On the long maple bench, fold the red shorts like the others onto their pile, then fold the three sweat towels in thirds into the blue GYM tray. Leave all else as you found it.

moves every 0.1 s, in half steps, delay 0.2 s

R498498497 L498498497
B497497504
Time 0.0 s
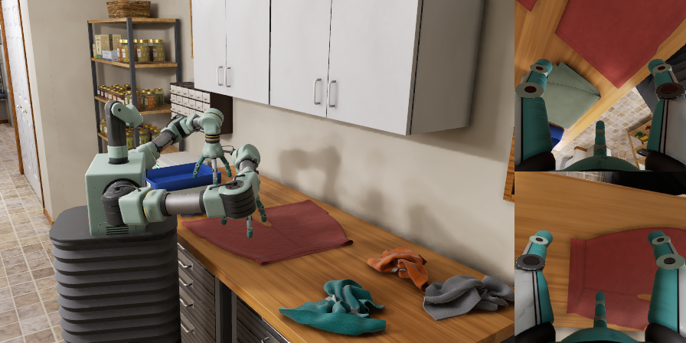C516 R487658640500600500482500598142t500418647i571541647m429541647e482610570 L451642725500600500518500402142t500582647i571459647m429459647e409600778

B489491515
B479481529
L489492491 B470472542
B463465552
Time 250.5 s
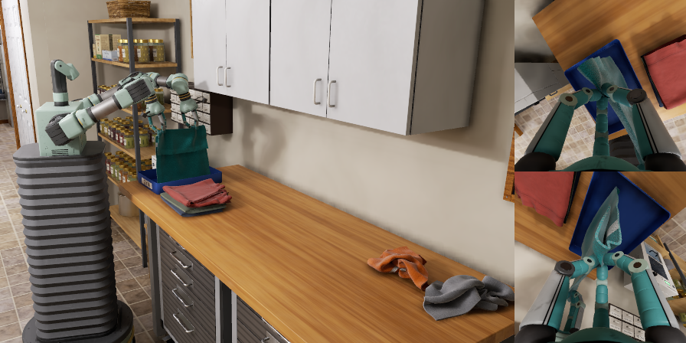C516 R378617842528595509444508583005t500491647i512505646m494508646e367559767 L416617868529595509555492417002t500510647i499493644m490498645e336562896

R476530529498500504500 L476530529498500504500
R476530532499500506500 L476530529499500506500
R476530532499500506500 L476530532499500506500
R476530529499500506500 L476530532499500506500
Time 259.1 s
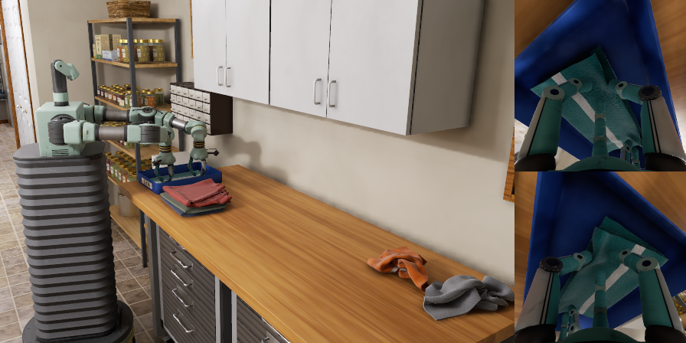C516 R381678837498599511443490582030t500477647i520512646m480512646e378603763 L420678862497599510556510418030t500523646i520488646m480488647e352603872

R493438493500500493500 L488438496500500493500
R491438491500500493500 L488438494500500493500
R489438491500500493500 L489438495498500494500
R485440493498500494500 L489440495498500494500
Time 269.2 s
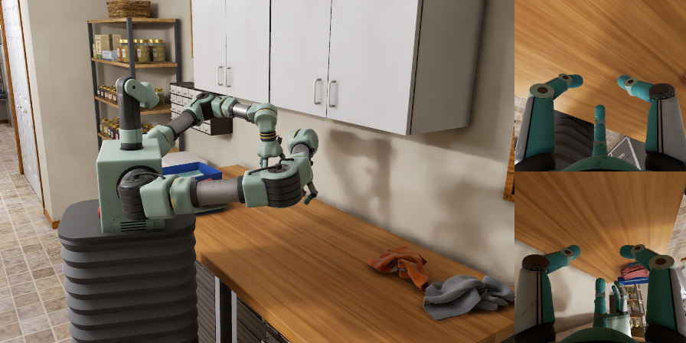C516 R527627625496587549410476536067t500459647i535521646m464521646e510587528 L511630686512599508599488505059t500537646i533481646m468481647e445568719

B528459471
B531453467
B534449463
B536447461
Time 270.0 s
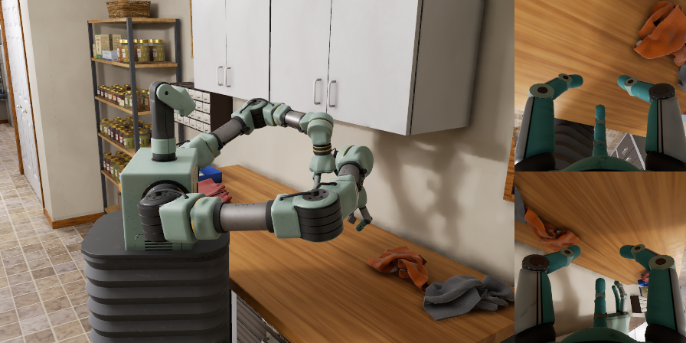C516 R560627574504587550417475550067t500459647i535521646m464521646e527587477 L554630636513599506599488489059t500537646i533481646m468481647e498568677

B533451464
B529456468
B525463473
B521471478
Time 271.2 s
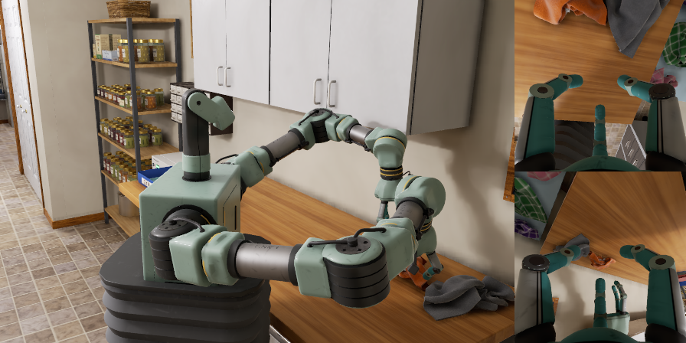C516 R585627505514587548429475566067t500459647i535521646m464521646e534587422 L593630568514599503594488469059t500537646i533481646m468481647e543568624

L514534551499476496500
L514536566499472496500
L515536570501472494500
L518534568501470494500
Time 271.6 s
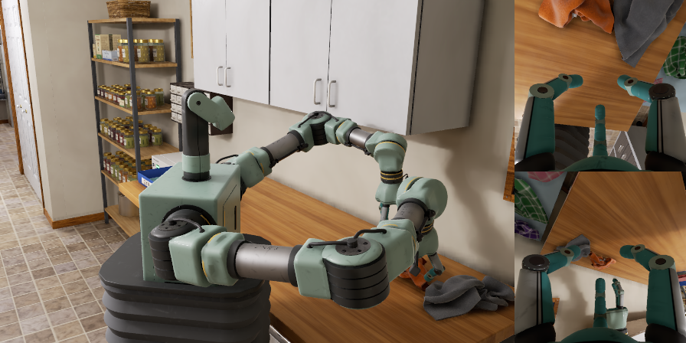C516 R586628504514587548429475566067t500459647i535521646m464521646e534587422 L595635574514599505597487479059t500537646i533481646m468481647e542571627

L521534566501470494500
L523532562499470496500
L525532561499472496500
L527530559499472496500
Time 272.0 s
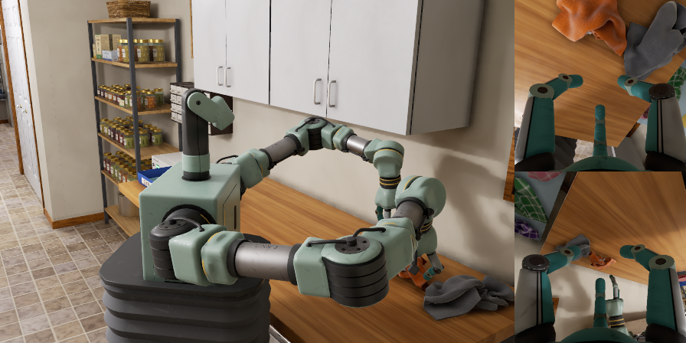C516 R585627505514587548429475566067t500459647i535521646m464521646e534587422 L598641586516598507599484496059t500537646i533481646m468481647e539576633

L528528561501472494500
L528528561498472497500
L531526562496472498500
L532524560494472499500
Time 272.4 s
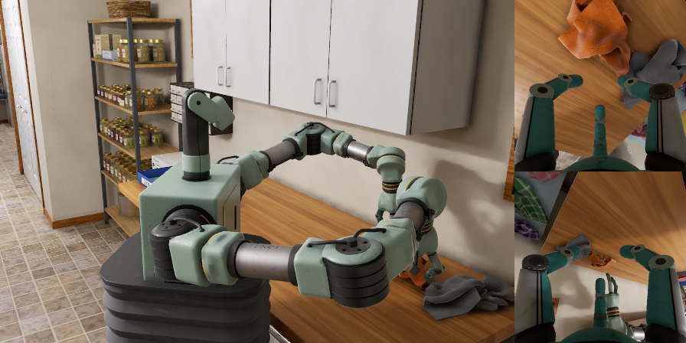C516 R586627505514587548429475566067t500459647i535521646m464521646e534587422 L604648600517598510597481517059t500537646i533481646m468481647e538581636

L537524560494472499500
L538522559494472499500
L541522559494472499500
L543520558494472499500
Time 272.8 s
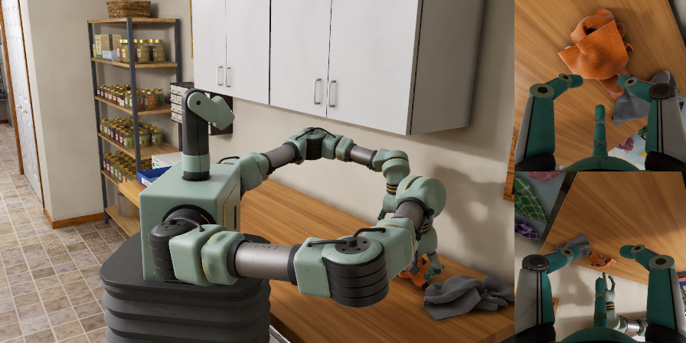C516 R585627505514587548429475566067t500459647i535521646m464521646e534587422 L611654612516598510592482535059t500537646i533481646m468481647e538586637

L542518556494472499500
L535514546497476500500
L526510533497482500500
L513504518
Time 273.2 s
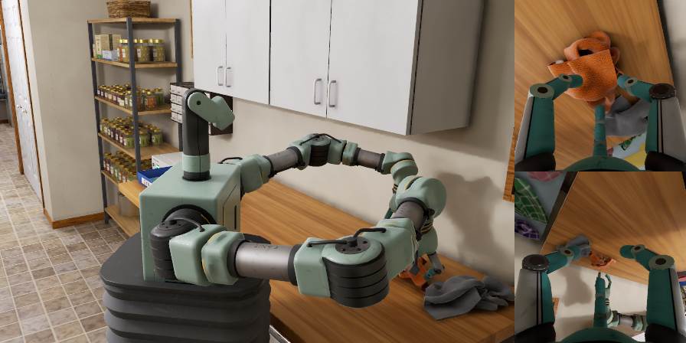C516 R586627505514587548429475566067t500459647i535521646m464521646e534587422 L618658622514599509585483550059t500537646i533481646m468481647e542590634

hold
hold
hold
hold
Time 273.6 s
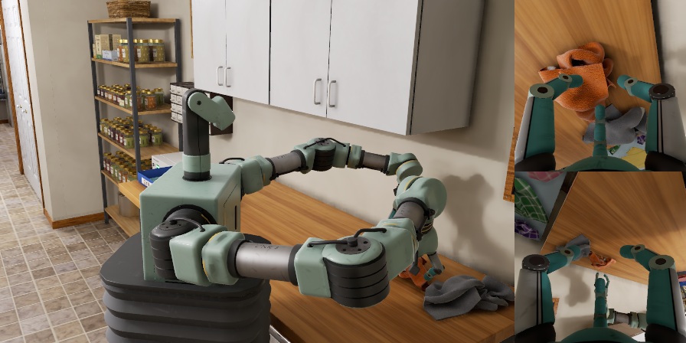C516 R586627505514587548429475566067t500459647i535521646m464521646e534587422 L623660628513599508580485559059t500537646i533481646m468481647e545592631

L499502498500502500500t500496500i497502500m504503500
L502510499498506501500i496502500m505503500
L503520500497510502500t500496500i496502500
L504528502498514504500t500496500i496502500m504502500
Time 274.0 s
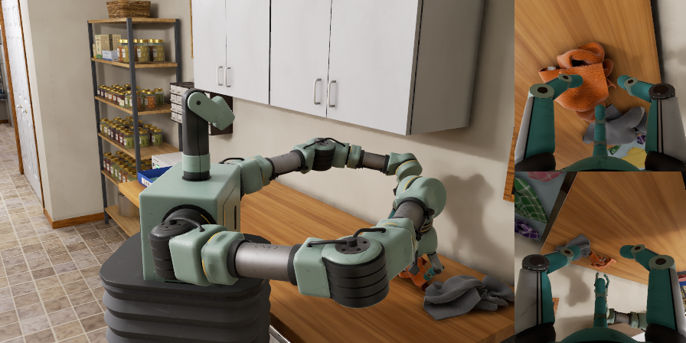C516 R585627505514587548429475566067t500459647i535521646m464521646e534587422 L623660628513599508580484558058t500537646i532481646m468481647e545593631

L504532502498516504500i496502499m504502498
L502532499498516504500t500490497i488507496m513507495
L499532498497512502500t500498500i496502499m504503499
L496532498498510501500t500492498i489506497m510506497
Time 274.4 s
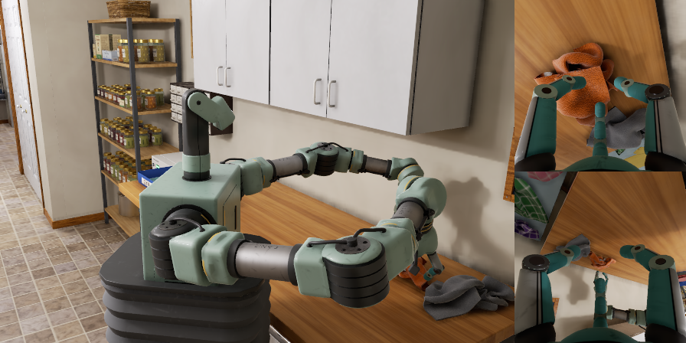C516 R586627505514587548429475566067t500459647i535521646m464521646e534587422 L625666629511599506585488552046t500532646i528484646m474485647e547596628

L494532499t500504502i505497503m493496503
L494530499i505497502
L495526496
L495518496
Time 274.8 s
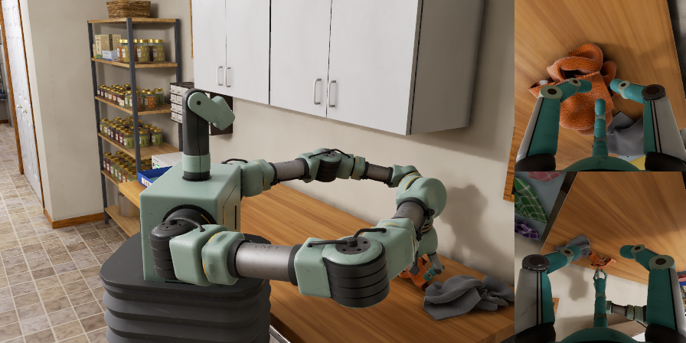C516 R586627505514587548429475566067t500459647i535521646m464521646e534587422 L625673629510599503588489546029t500525645i519489644m482490644e549601626

L495508496
hold
hold
L494496499
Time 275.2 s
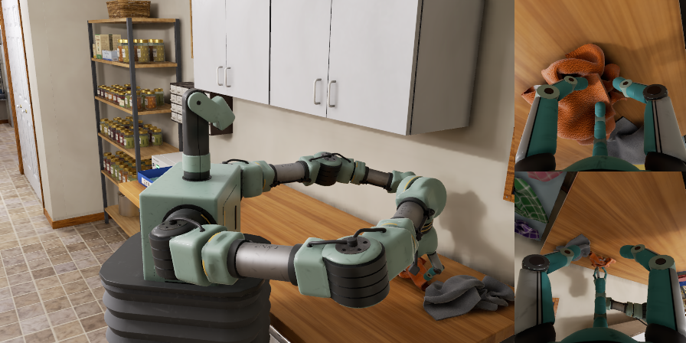C516 R586627505514587548429475566067t500459647i535521646m464521646e534587422 L625677629510599503588489546044t500530647i525485646m474485647e549603626

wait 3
L496498498500500503500t500495500i496502500m504503500
L496498498497500507500
L495500496497500509500t500495500i496502500m505503500
L495498496497500509500t500495500i496502500m505502500
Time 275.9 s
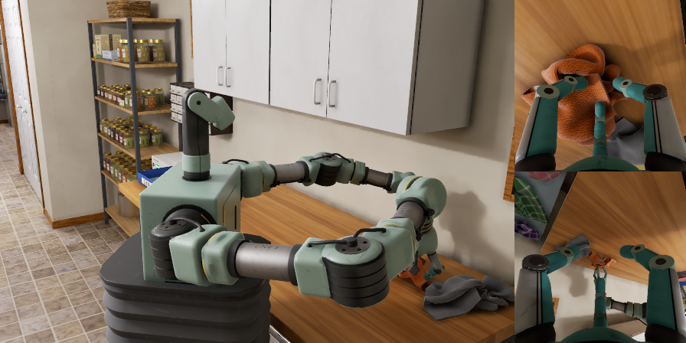C516 R586627505514587548429475566067t500459647i535521646m464521646e534587422 L625677629510599503588490546043t500530647i525485646m474485647e549604626

L495498496499500508500t500496500i496502500m504502500
L492498496499500508500t500497499i497502499m504502499
L491498494497500507500t500489495i487508494m514508493
L488496494497500507500t500482492i479513488m522513487e529534416
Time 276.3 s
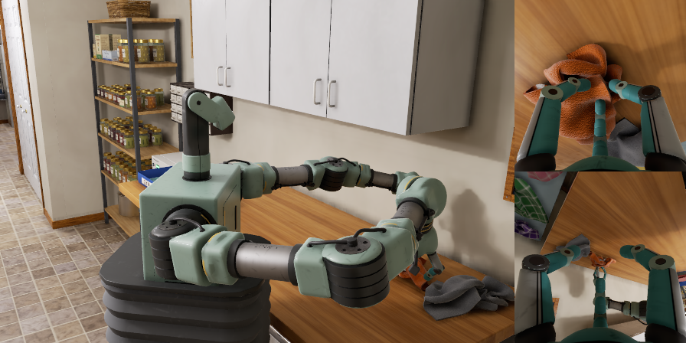C516 R586627505514587548429475566067t500459647i535521646m464521646e534587422 L625678629504600501589496546031t500523647i521488646m480488647e553606618

L484496491497500507500t500485493i481511490m519511489e520524437
L478496489497500507500t500493498i491505496m509505496e509512472
Lt500498500i497501500m504503499
Lt500500501i500500501m501501500
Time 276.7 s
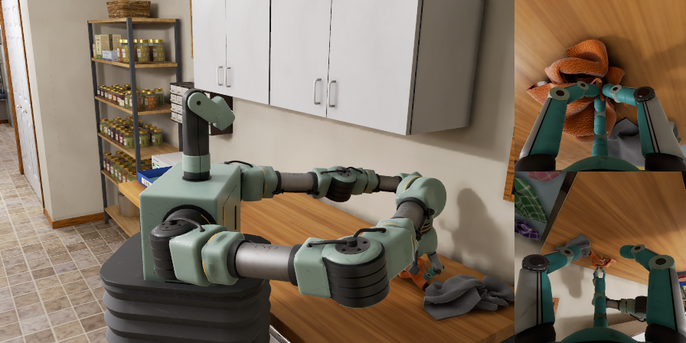C516 R585627505514587547429475566067t500459647i535521646m464521646e534587422 L625678629500600499589501546006t500512642i509495641m491494642e558611606

Lt500501502i501499502m500500501
Lt500501501i502498502m499500501
Lt500501501i503498502m498499501
Lm499499501
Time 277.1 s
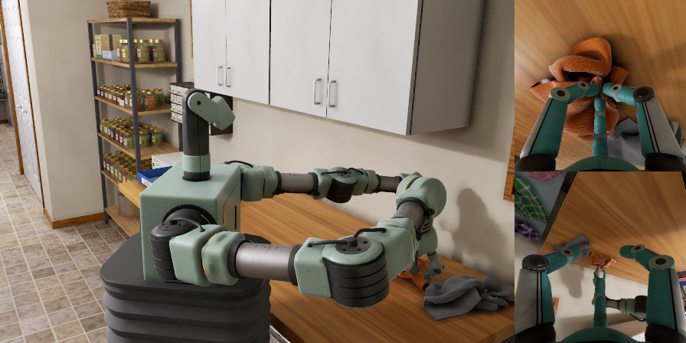C516 R585627505514587548429475566067t500459647i535521646m464521646e534587422 L623678628497600498589503546008t500514644i510495643m490494643e558610607

Lt500501501m498499501
Li502499501
L486494498t500501501m498499501
Li502499501
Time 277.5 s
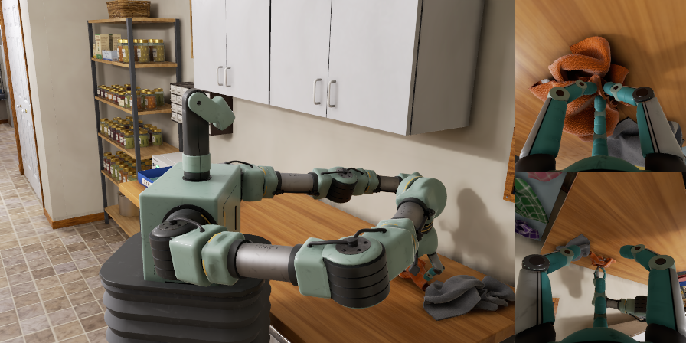C516 R586627505514587548429475566067t500459647i535521646m464521646e534587422 L624678628497600498589503546013t500515646i513493645m488493645e558610607

hold
Li501499501
hold
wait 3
L489496495502500499500t500499499i498501499m502501499e494492516
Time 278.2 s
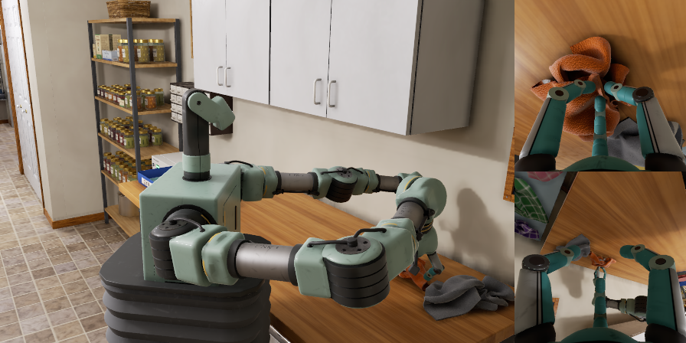C516 R586627505514587548429475566067t500459647i535521646m464521646e534587422 L623678628497600498589504546016t500516646i515492646m486492646e558610607

L488496494503500498500t500492497i490506495m510506496
L487496495t500485492i481511488m518511489
L487496495502500496500t500481489i477513484m523513484
L488496494501500494500t500483490m521512485
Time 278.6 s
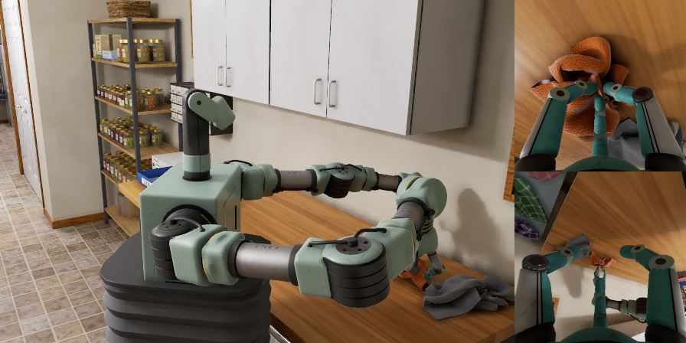C516 R586627505514587548429475566067t500459647i535521646m464521646e534587422 L623678628497600500589503546008t500512645i510494644m490494644e556608611

L488494494
hold
hold
hold
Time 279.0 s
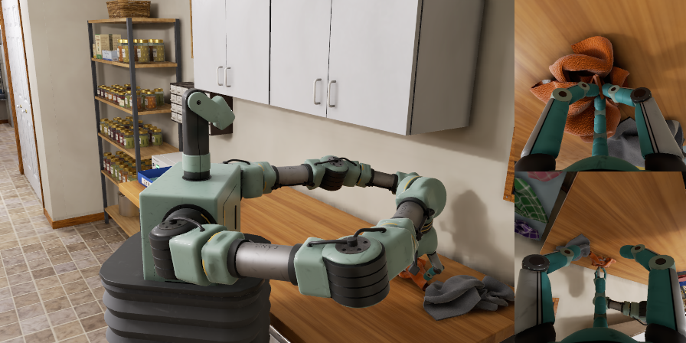C516 R585627505514587548429475566067t500459647i535521646m464521646e534587422 L622678628500600500589500546004t500511644i508495643m491495644e553605619

hold
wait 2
L491486497502500496500
L488474496504502495500
L483460493504504492500
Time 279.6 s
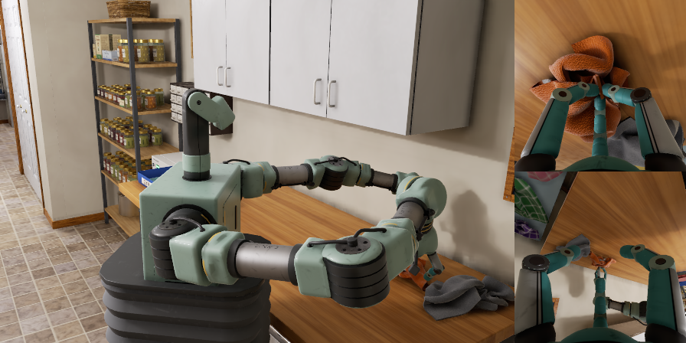C516 R586627505514587548429475566067t500459647i535521646m464521646e534587422 L622678627500600500589500546004t500511644i508495643m491495644e553605619

L478452489506506491500
L474448487506506491500
L471450486504506492500
L468452486504506495500
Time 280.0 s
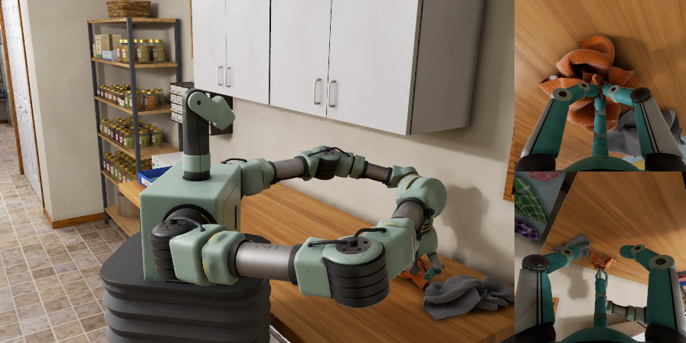C516 R586627505514587548429475566067t500459647i535521646m464521646e534587422 L620671626505600504590494543004t500511644i508495643m491495644e548599628

L467454484504506495500
L465456481504506495500
L462458480504506495500
L466466482503506498500
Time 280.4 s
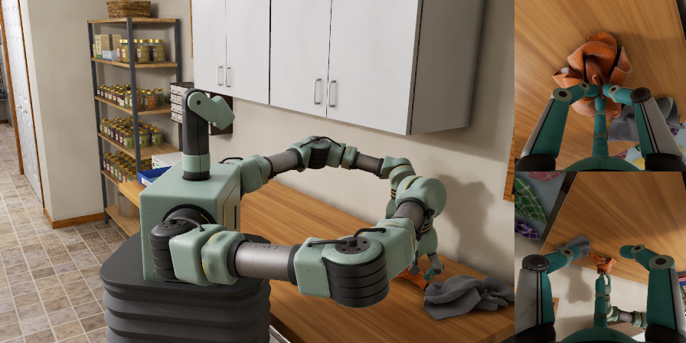C516 R586627505514587548429475566067t500459647i535521646m464521646e534587422 L615663624509599506591489540004t500511644i508495643m491495644e541592635

L471474486503504498500
L482484491
hold
hold
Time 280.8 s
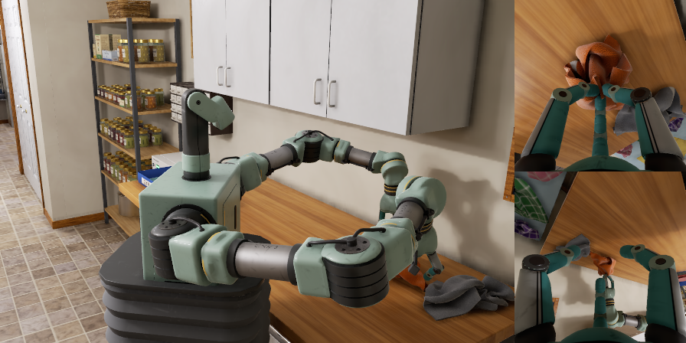C516 R585627505514587548429475566067t500459647i535521646m464521646e534587422 L610658621512599508592486537004t500511644i508495643m491495644e536588640

hold
hold
hold
L500496497
hold
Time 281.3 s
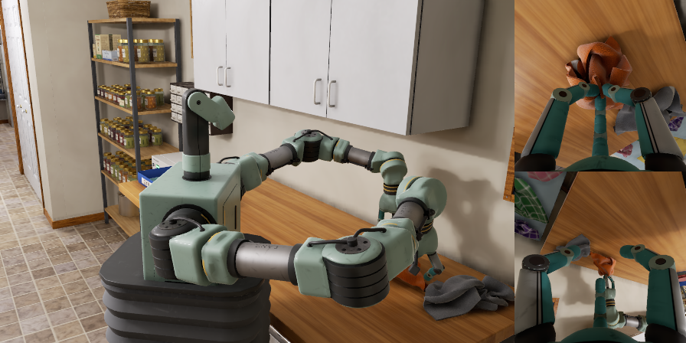C516 R586627505514587548429475566067t500459647i535521646m464521646e534587422 L609657621512599508592486536004t500511644i508495643m491495644e536588641

hold
hold
hold
hold
hold
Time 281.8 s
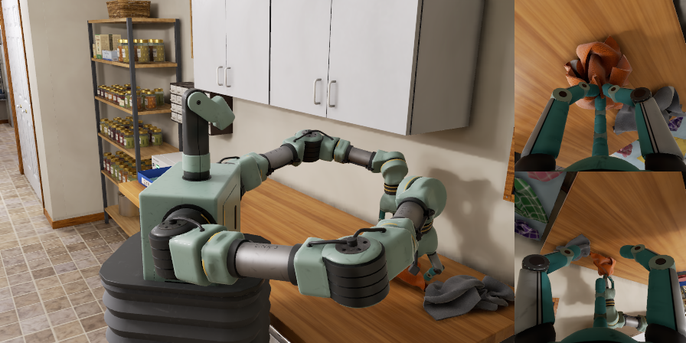C516 R586627505514587548429475566067t500459647i535521646m464521646e534587422 L610657621512599508592486536004t500511644i508495643m491495644e536588640

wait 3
L486492490502502499500
L472484481502504499500
L454474469502508499500
L444464461502510499500
L439460457503510498500
